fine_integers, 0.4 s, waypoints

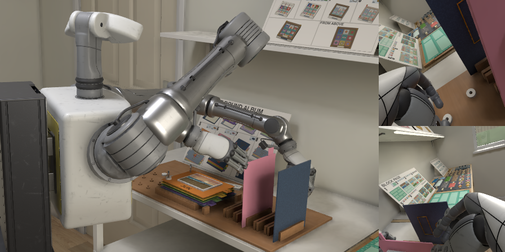R 496 30 225, 74 20 -64, 29 -95 5, 12, tips 16 36 135, 25 65 135, 7 65 135, -12 66 131. L 755 79 61, -2 -1 -100, -38 93 0, 11, tips 17 -32 123, 18 -70 124, 7 -47 80, -11 -44 71. Base. Camera -233 -1168 697, 41 87 -26, 91 -42 3
49607,2998,22470,-27378,-4415,-12866,1245,1612,3608,13466,2524,6472,13521,663,6475,13496,-1170,6604,13091,75494,7876,6058,5984,-30613,115,1081,1652,-3161,12262,1773,-7037,12423,661,-4687,7972,-1100,-4361,7113,0,0,0

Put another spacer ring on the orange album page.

49584,3034,22481,-27368,-4425,-12877,1205,1589,3621,13463,2527,6476,13520,589,6481,13533,-1168,6608,13088,77087,6815,5749,5771,-30867,47,1035,1617,-3160,12257,1812,-6900,12410,640,-4727,7990,-1099,-4362,7076,-7,-2,-2
